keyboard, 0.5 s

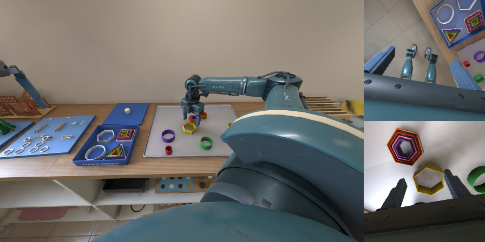R 51 420 503, 0 100 0, 76 0 -65, 74. L -385 156 211, 0 100 0, 70 0 72, 110. Base. Head -46 40. Camera 479, 0 64 77, 100 0 0

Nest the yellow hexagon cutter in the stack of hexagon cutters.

R> a7 f3 s18 e1
